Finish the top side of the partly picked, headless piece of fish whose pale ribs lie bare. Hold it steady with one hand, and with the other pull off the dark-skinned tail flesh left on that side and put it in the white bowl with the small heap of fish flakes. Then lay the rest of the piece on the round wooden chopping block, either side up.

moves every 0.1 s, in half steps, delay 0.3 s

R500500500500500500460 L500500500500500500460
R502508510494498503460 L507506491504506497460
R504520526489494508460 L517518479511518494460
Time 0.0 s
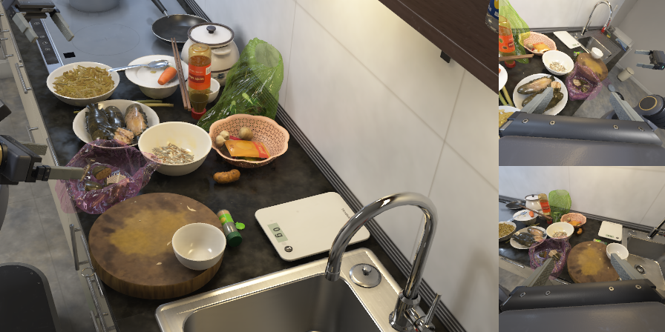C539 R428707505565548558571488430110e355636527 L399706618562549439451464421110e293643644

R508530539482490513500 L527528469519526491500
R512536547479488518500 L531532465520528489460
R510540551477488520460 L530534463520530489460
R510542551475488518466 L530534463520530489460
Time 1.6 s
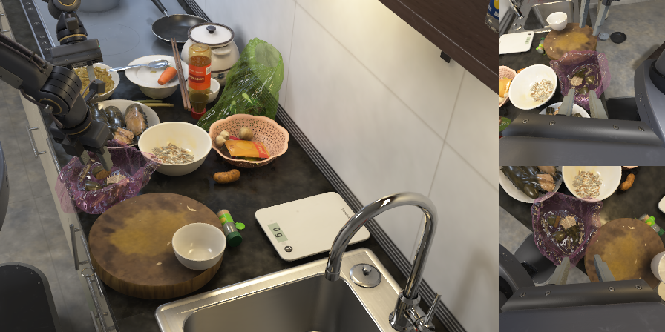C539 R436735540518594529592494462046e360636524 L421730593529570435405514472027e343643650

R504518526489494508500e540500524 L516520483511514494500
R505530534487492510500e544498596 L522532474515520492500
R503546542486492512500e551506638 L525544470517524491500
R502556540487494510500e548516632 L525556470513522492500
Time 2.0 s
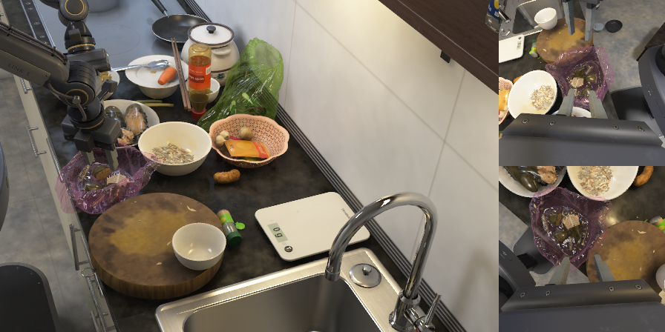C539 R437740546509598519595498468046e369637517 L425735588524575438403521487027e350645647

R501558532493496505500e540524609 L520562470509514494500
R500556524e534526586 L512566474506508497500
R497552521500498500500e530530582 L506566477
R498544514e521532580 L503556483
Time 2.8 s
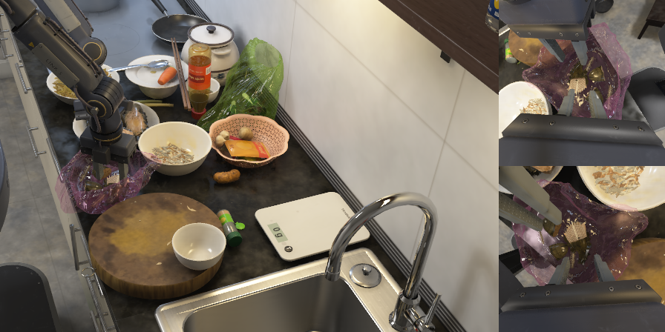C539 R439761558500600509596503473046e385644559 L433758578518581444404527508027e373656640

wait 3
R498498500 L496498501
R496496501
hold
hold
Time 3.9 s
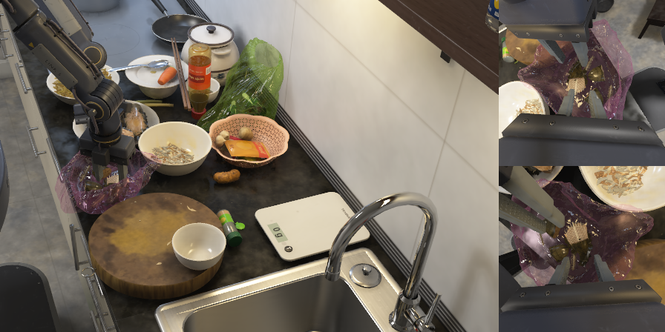C539 R438762558500600509596502473046e385646563 L433760578519581444404527507027e374657640

R499524520504498512500e508606622 L508530476497502509500
R498520514e503594593 L505524481
R498516511e500570561 L502518486498500502500
R497512505502500500500e502548536 L501514492
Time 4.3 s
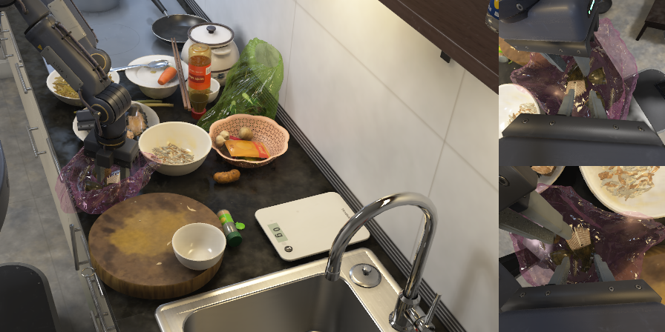C539 R438766562493599510596510473046e387657581 L434764574515581443403524508027e379660638

R496512503e502538526 L501512494
Re502524514
R498502500 L500502500
hold
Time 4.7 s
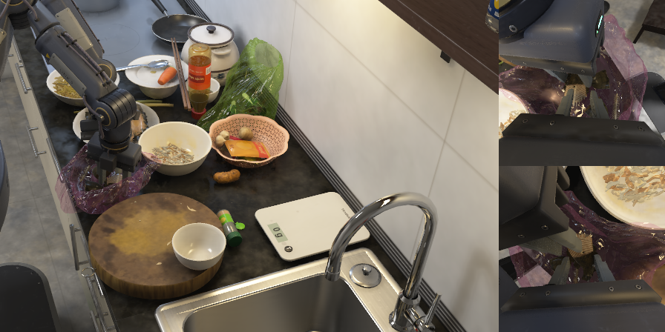C539 R438770564490599512596512474046e387673596 L435768571513580441402521508031e383664636

hold
hold
hold
R500498500e500520512
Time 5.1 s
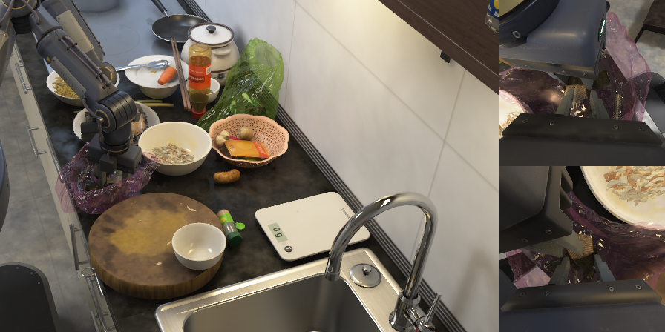C539 R438771564490599512596512474046e387676597 L435769571513580442403521508031e383665636

Re500538522 L500498500
Re499536520
hold
hold
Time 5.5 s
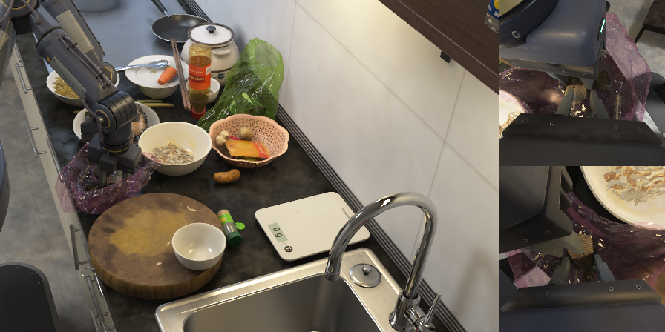C539 R438771564490599512596513474046e387677598 L435769571513580442403521508031e383665636

R498500500
Re503494495
R500500500
R500500500e503492493
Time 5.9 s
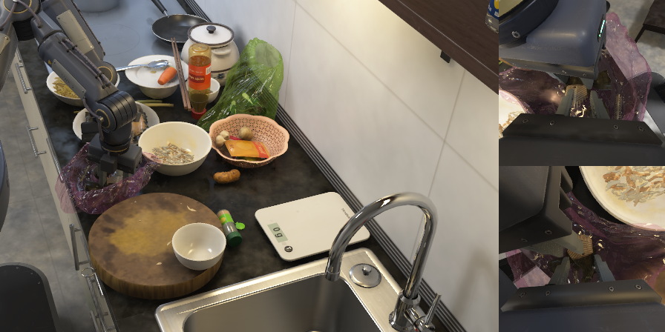C539 R438771564490599512596513474046e387681601 L436769571513580442403521508031e383665636

Re502496498
R496500499e499530516
Re495558531
R498500500e500520510
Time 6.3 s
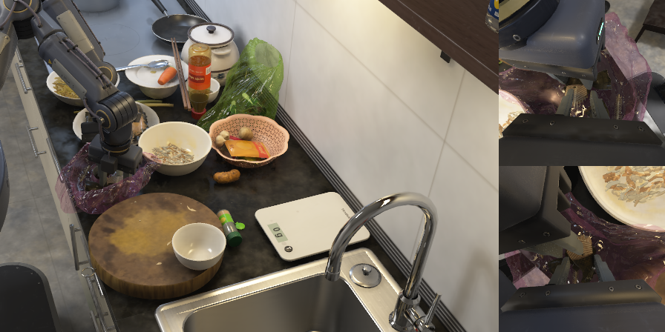C539 R439771565490599512596513474046e387680600 L436769571513580442403521508031e383665636

R500500502500498500500e505464481 L500498500
Re508450472
hold
hold
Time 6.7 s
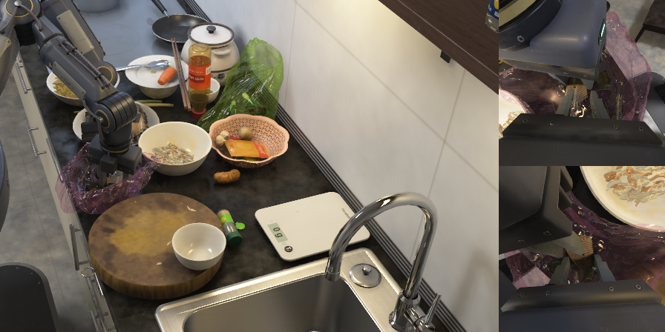C539 R438771565490599512596512474046e386686603 L436769571513580442403521508031e383665636

R498500498
R498500498500502500500e498526514
Re496542523
R496500501e496544523
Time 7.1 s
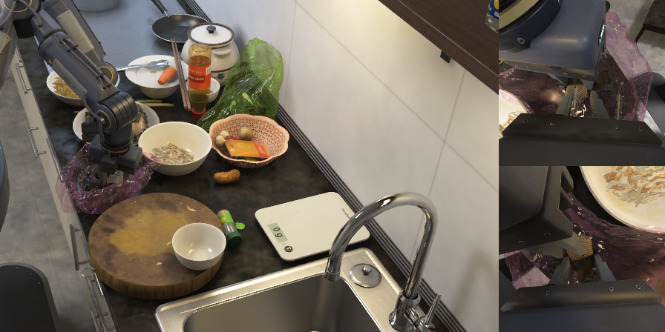C539 R439771565490599512596513475046e387679600 L436769571513580442403521508031e383665636

Re499534516
R498500500e501508504
Re503482491
Re502506502
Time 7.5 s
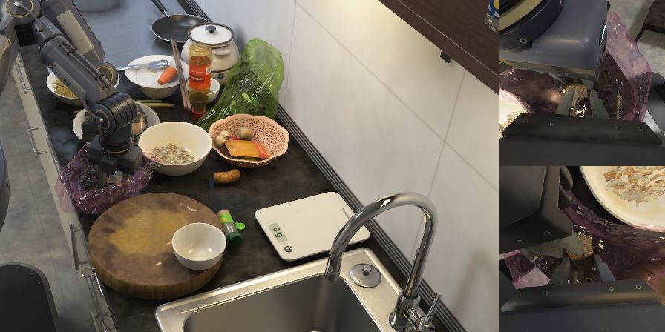C539 R438772565490599512596513474046e386686603 L436769571513580442403521508031e383665636

hold
hold
hold
hold
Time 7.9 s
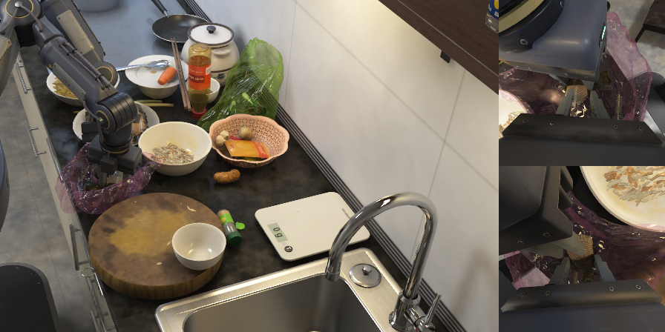C539 R438772565490599512596513474046e387687604 L436769571513580442403521508031e383665636

hold
R498500500e501492496
Re501486494
hold
hold
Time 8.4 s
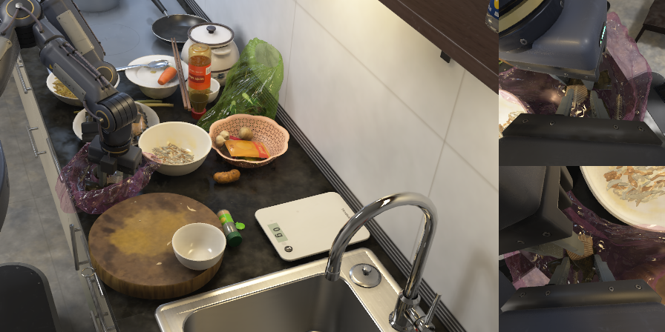C539 R438772565490599512596513474046e386688604 L436769571513580442403521508031e383665636

hold
hold
hold
L500502500
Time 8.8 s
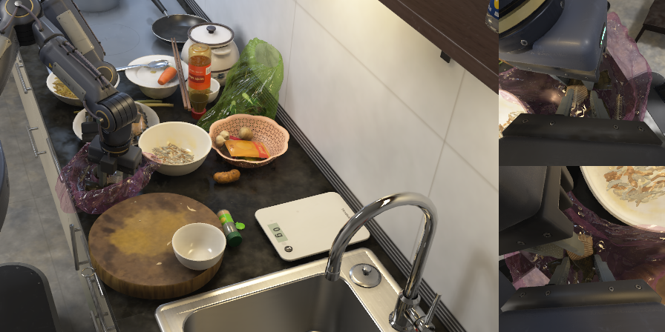C539 R438772565490599512596513474046e386686603 L436769571513580442403521508031e383665636

hold
L498502500
hold
L498498500
hold
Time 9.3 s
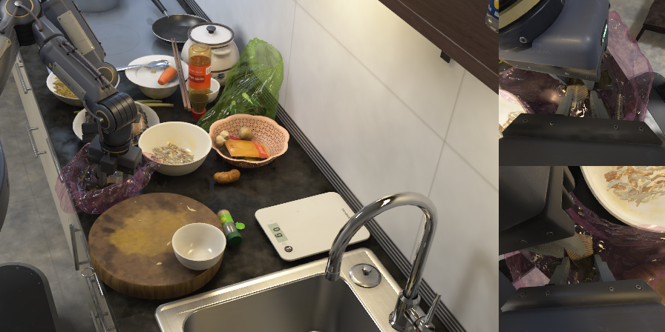C539 R438772565490599512596513474046e386686603 L436769571513580442403521508031e384665636

hold
hold
hold
hold
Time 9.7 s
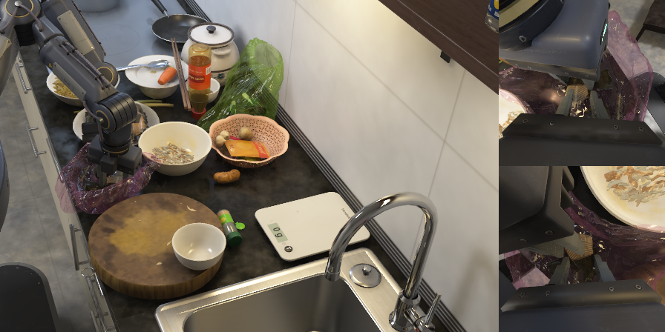C539 R438772565490599512596513474046e386686603 L436769571513580442403521508031e384665636

hold
hold
hold
L498500500
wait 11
R498498500e501492496
Re503484491 L498498498
R498498498e502482489 L497498496500500502500
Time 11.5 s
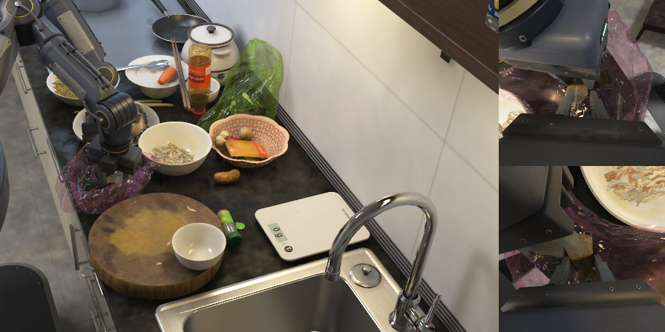C539 R438772565490599512596513474046e387686603 L436769571513580442403521508031e384665636

R499498496498500500500e504484489 L497500496499500504500
R497498494e503484491 L499500496499500504500
Re503484491 L499500496499498504500
L497500496
